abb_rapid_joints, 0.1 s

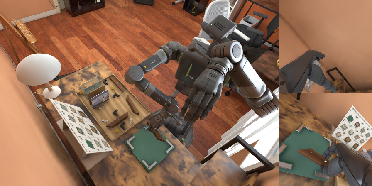R joints 89 18 -118 117 46 -90 135, 393 -70 92, 0 1 -100, 90 -44 -1, 24, tips 15 27 124, 23 65 125, 7 66 125, -10 43 56, -22 42 51. L joints 124 13 -67 72 49 -88 51, 569 39 709, 59 0 -81, -81 0 -59, 96, tips 15 12 123, 21 -106 124, 4 -106 125, -13 -107 122, -28 -104 102. Torso joints 320. Base. Camera 893 35 1145, -53 -27 -81, -56 82 8
T_ROB_R: MoveAbsJ [89.2,18.1,-118.5,116.7,46.3,-90.2,135.2], vmax, fine, tool0;
T_ROB_R: g_MoveTo 23.6;
T_ROB_R: Set_thumb [15.3,26.8,124.0];
T_ROB_R: Set_index [23.5,65.2,125.2];
T_ROB_R: Set_middle [6.5,65.7,125.1];
T_ROB_R: Set_ring [-9.8,43.2,55.5];
T_ROB_R: Set_little [-21.8,41.8,50.5];
T_ROB_L: MoveAbsJ [123.8,13.0,-66.5,71.5,49.1,-87.8,50.9], vmax, fine, tool0;
T_ROB_L: g_MoveTo 96.0;
T_ROB_L: Set_thumb [15.0,12.0,123.1];
T_ROB_L: Set_index [21.1,-105.7,124.2];
T_ROB_L: Set_middle [4.0,-106.2,125.3];
T_ROB_L: Set_ring [-12.6,-106.9,121.5];
T_ROB_L: Set_little [-28.2,-104.4,102.2];
Set_torso [320.3];
Set_base [0.0,0.0,0.0];

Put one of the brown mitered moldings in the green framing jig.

T_ROB_R: MoveAbsJ [88.5,13.5,-118.3,114.1,44.4,-87.3,130.8], vmax, fine, tool0;
T_ROB_R: g_MoveTo 9.1;
T_ROB_R: Set_thumb [16.2,37.0,121.6];
T_ROB_R: Set_index [23.2,59.1,124.1];
T_ROB_R: Set_middle [6.3,61.5,123.8];
T_ROB_R: Set_ring [-10.0,42.6,55.7];
T_ROB_R: Set_little [-21.1,41.0,51.2];
T_ROB_L: MoveAbsJ [123.7,13.0,-66.5,71.6,49.1,-87.8,51.0], vmax, fine, tool0;
Set_base [-0.2,-0.1,0.0];
